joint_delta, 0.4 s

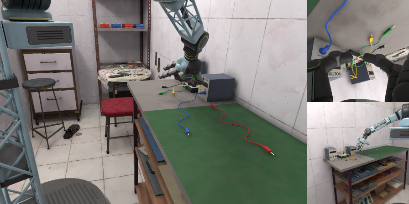R joints 81 81 64 108 116 -34 72, 665 -228 946, 36 44 -82, -48 85 24, 22, tips 0 -24 158, 30 124 158, 0 22 160, -30 124 157. Torso joints 687. Camera -100 -922 1242, 58 72 -37, 78 -62 2

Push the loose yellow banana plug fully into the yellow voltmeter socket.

R461559570415556288231501t500500500i500502498m500501499r500500501 T497
